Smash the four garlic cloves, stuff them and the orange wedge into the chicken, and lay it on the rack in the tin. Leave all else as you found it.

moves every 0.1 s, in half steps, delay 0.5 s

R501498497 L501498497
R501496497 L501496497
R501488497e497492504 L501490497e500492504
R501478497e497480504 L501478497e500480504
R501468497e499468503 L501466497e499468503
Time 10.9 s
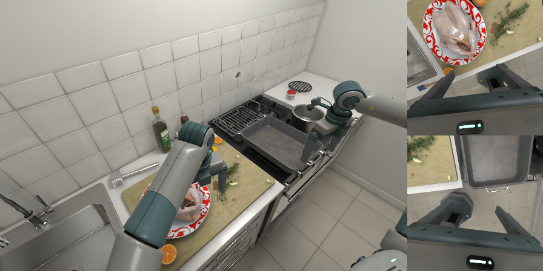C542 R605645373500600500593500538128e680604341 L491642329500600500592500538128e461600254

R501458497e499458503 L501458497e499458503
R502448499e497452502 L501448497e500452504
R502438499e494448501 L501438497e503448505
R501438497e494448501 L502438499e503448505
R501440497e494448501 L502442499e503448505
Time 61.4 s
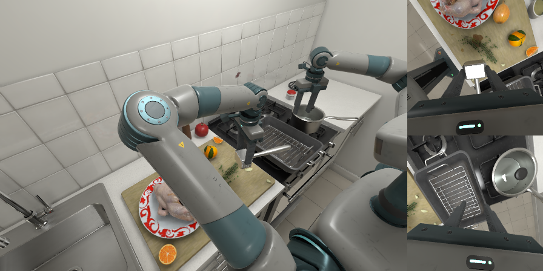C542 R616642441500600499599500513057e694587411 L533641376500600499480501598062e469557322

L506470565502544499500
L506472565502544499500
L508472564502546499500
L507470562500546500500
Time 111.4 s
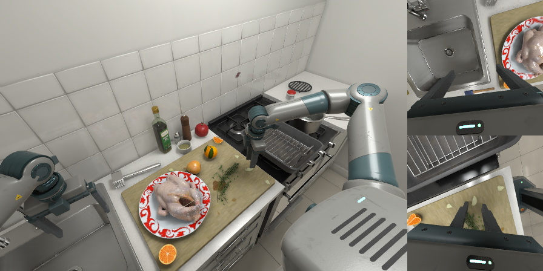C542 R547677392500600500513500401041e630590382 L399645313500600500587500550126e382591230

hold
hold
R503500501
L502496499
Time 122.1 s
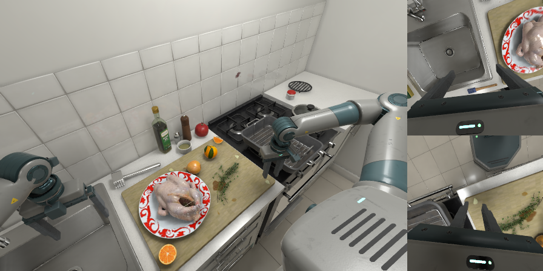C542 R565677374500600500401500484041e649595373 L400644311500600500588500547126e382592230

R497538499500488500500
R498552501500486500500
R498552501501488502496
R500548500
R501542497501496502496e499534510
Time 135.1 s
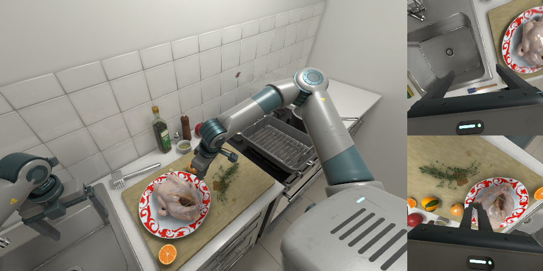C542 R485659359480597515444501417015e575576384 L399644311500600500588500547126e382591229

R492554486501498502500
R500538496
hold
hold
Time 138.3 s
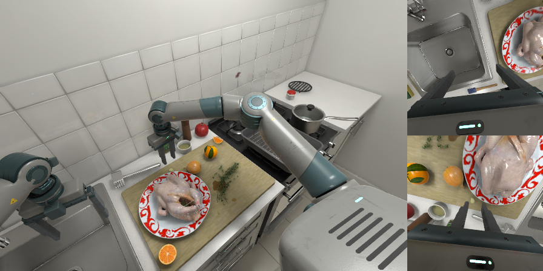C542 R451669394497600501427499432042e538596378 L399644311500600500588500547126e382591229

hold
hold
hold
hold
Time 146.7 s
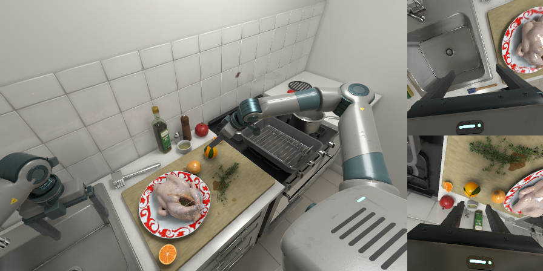C542 R509656415452582531446500416066e626593385 L399644311500600500588500547126e382591229

R526502547
R514498524502502503500
hold
R502498499
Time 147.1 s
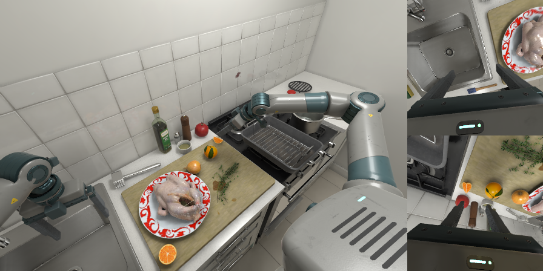C542 R518657434447577536444500417066e635600383 L400644312500600500588500547126e382591229

hold
hold
hold
hold
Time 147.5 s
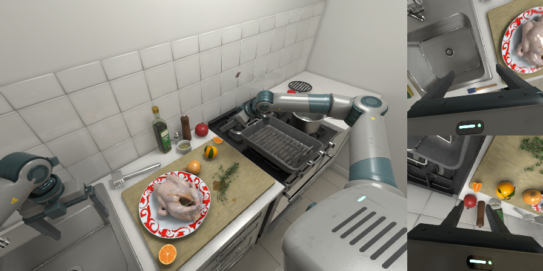C542 R522657440446575537444500417066e637602382 L400644312500600500588500547126e382591229

R498498497
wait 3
R501498497
hold
R501502497500500500497
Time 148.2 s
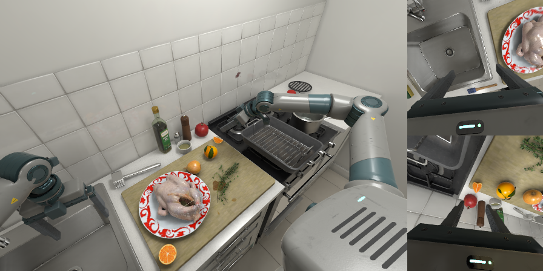C542 R522657440446575537444500417066e637602382 L400644312500600500588500547126e382591229

R496520500500500500497e491504505
R490542506e481510511
R483564511e470518517
R480576513500500500497
R480584513500500500496
R480580513500500500497
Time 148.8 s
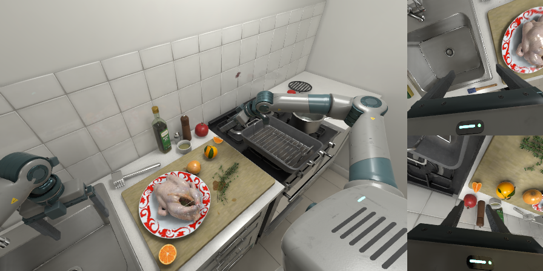C542 R521658440446575537444500417063e637603383 L400644311500600500588500547126e382591229

R483572510
R486562508
R493556504e478522510
R498548501
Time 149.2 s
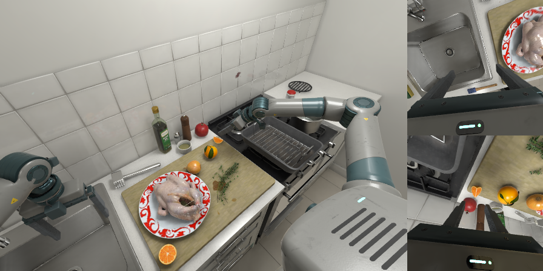C542 R518670442446575537444500417059e632607385 L399644312500600500588500547126e382592229

R502530499
R501512497
hold
hold
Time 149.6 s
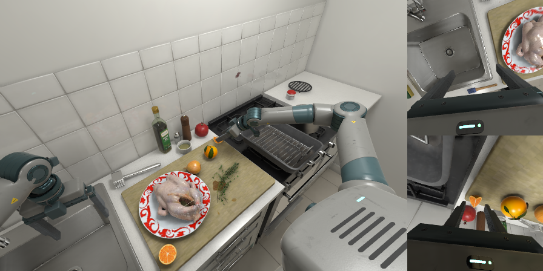C542 R515683445446576537444500417057e628612388 L400644312500600500588500547126e382592229

hold
R501498497500498500497
R501498497500498500496
R502498499
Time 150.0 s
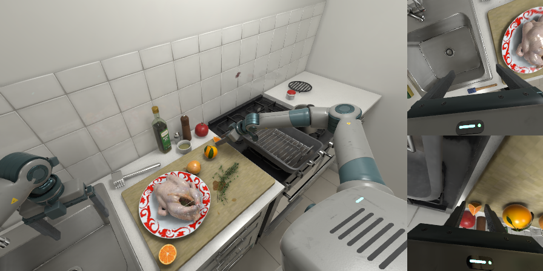C542 R515688445446576537444500417057e627614388 L400644311500600500588500547126e382592229

R502498499500500500497
hold
R501498497500500500497
hold
R501498497501500502497
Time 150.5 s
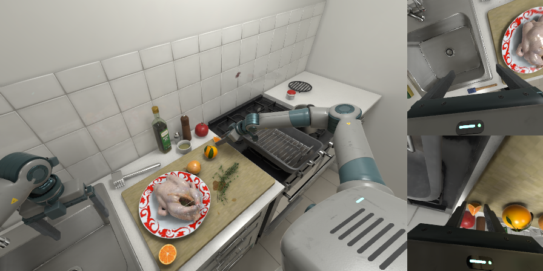C542 R515689445446576537444500417053e627614388 L400644311500600500588500547126e382592229

hold
R502498499500500500497
hold
R502498499500500500497
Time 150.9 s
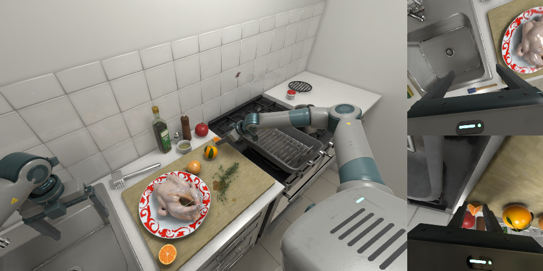C542 R515689445446576536444500417047e627614388 L400644311500600500588500547126e382592229

R501498497
R501498497500500500497
hold
R501498497500500500497
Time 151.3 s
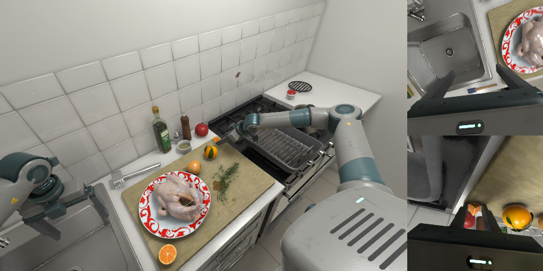C542 R515689445445575537444500417041e627614388 L400644311500600500588500547126e382592229

hold
hold
hold
hold
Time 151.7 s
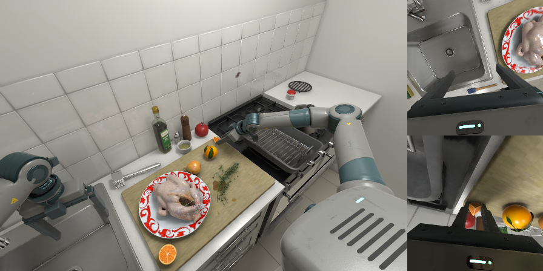C542 R515689445445575536444500417036e627614388 L400644311500600500588500547126e382592229

R501470497
R501442497499498498500
R497422490498488492500
R495418482495478482500
R492418477492468477500
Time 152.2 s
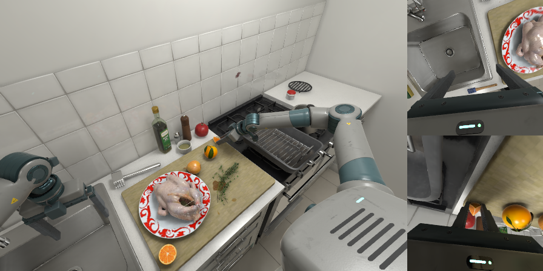C542 R515689445445575536444500417034e627614388 L400644311500600500588500547126e382592229

R488416475491464475500e454448507
R490416474491464475500e443446509
R491414471490464474500
R491418468492464473500
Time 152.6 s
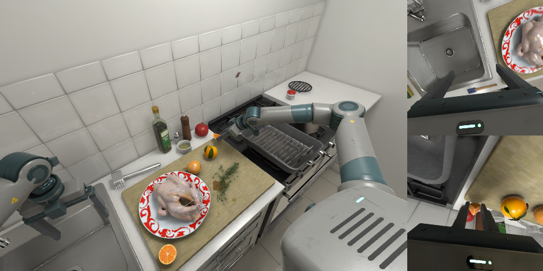C542 R514677444447578532450501414034e627608388 L400644311500600500588500547126e382592229

R490424465494462473500
R486438455499464473500
R482456443503464473500
R477476430508466473500
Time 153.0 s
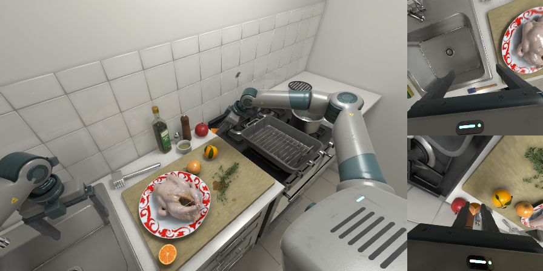C542 R512663439455588516470502405034e619598389 L399644312500600500588500547126e382592229

R475490422512466473500
R474496416515466473500
R473500414516466475500
R471500415516466475500e440462490
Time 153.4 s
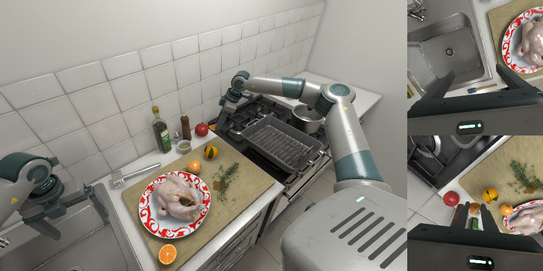C542 R510651432467594506493504400034e608591389 L399644312500600500588500547126e382592229

R472500417516466475500e433460487
R472500417516464475500
R472500417516466475500
R472498417516466475500
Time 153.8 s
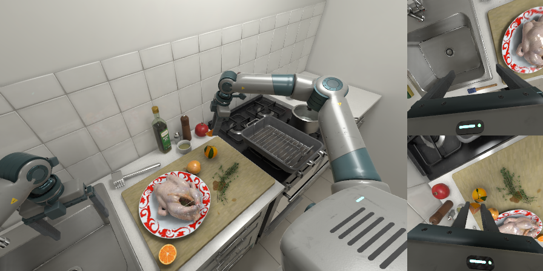C542 R504650418482598508516511402034e599584388 L399644311500600500588500547126e382592229

R471498415516466475500
R472498417516466475500
R472498417516466475497
R470496418516466475496
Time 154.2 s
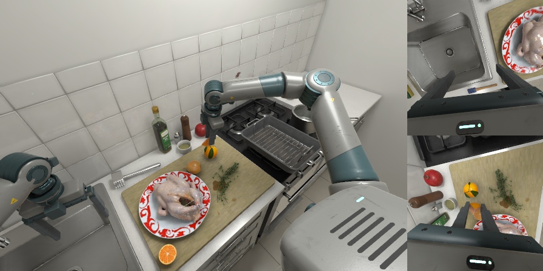C542 R499651403495599516539517410034e587577386 L399644311500600500588500547126e382592229

R470498418516466475500e405470457
R470498418516466475500
R470496418516466475500
R470496418516466475500
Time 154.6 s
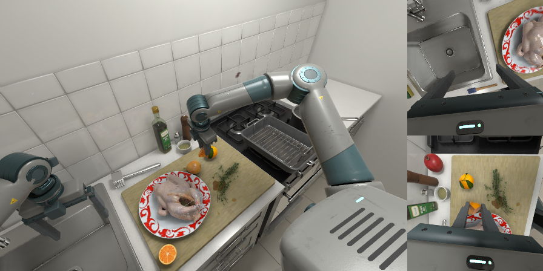C542 R493650388506596527560518422033e572571381 L399644311500600500588500547126e382592229

R469496419514466476500
R470496421514466476500
R471498422514468476500
R472504429516468480500
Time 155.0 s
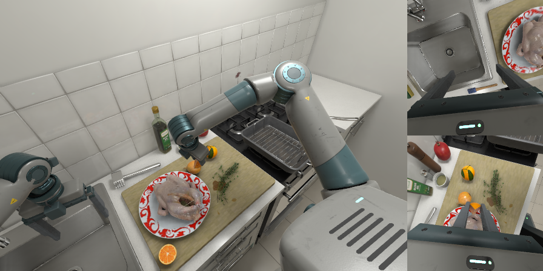C542 R487650373514591539578514439032e555565373 L399644311500600500588500547126e382592229

R476512436517470481500
R481522444518472488500e431502442
R484530451517474490500e438506445
R488530461516476496500
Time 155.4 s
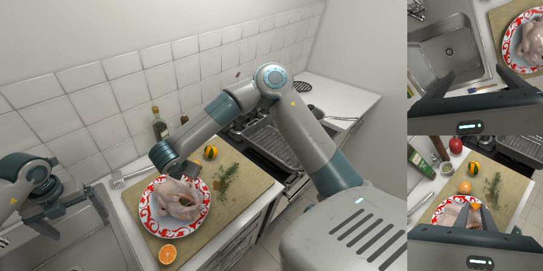C542 R480650359518584550590506458032e539563362 L399644311500600500588500547126e382591230

R491528471512480498500
R497518481508488498500
hold
hold
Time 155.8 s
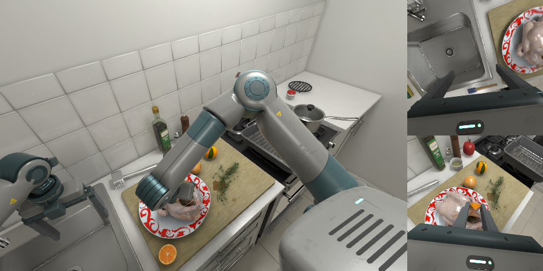C542 R476653348516576562597500475032e526562351 L399644311500600500588500547126e382591230

hold
hold
hold
R503498501
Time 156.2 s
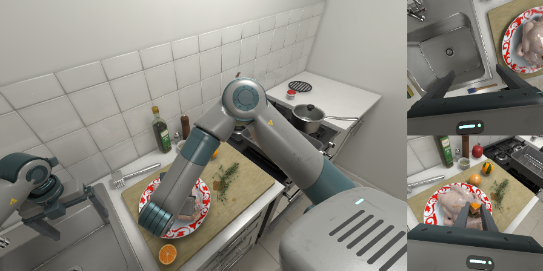C542 R474658344512572568599500484032e520564346 L399644311500600500588500547126e382591230

hold
R505498502
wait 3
R503512501501500502500
R503526501
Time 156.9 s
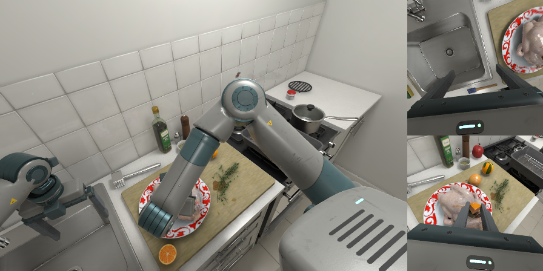C542 R474658345512572568599499484032e521564347 L399644311500600500588500547126e382591230

R504534500
R503534498
R503532498
R503530496
R503520498
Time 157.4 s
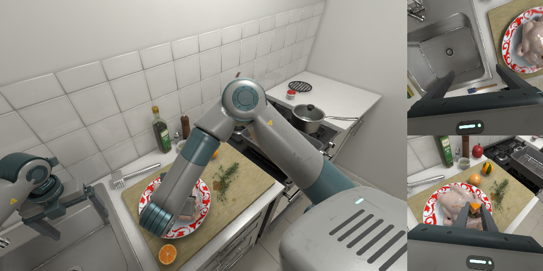C542 R474659345511572568599500484032e520565347 L399644311500600500588500547126e382591230

R503510498500500500518
R504506500
hold
hold
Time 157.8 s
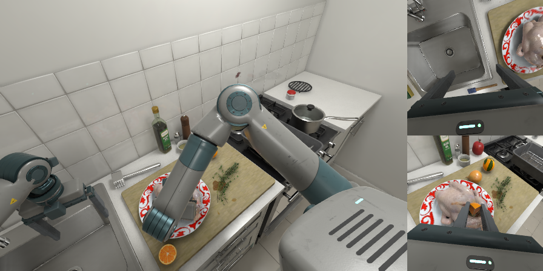C542 R474665345511572569599500484032e517569347 L399644311500600500588500547126e382591230

hold
hold
R501494497
R501474490
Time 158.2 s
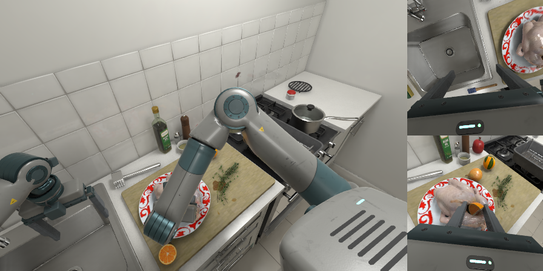C542 R475667345511572569599500484050e516570347 L399644311500600500588500547126e382591230

R498452480501498502503
R500444475500490500500
R499450473500480500500
R498472480500468500503
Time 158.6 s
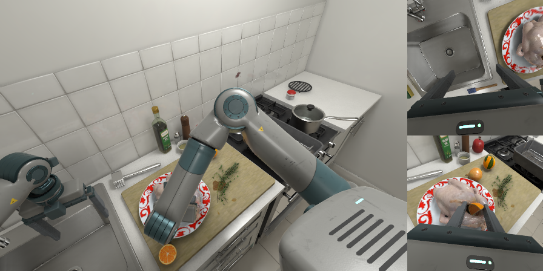C542 R475667345511572569599500484050e517570347 L399644311500600500588500547126e382591230

R497492486500462500506
R499504489499458498500
R499510489497458499504e521494518
R499510489497456499500
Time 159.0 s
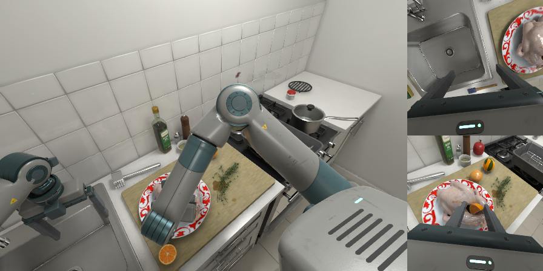C542 R474660341509572569599500487053e519564345 L399644311500600500588500547126e382591230

R500510488498456501503
R499510487500456500500
R499510487500458500504
R499510487499458498500
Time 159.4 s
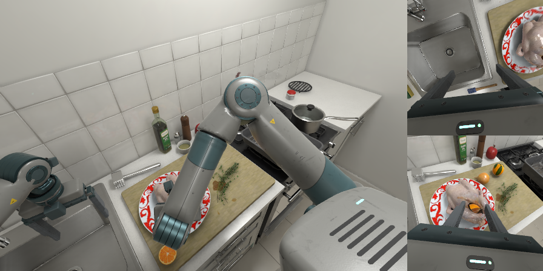C542 R473658339492572569599500511063e523562348 L399644311500600500588500547126e382591230

R499508487497458499503
R501508486497456499500
R501508486498456501503
R501510486498458501500
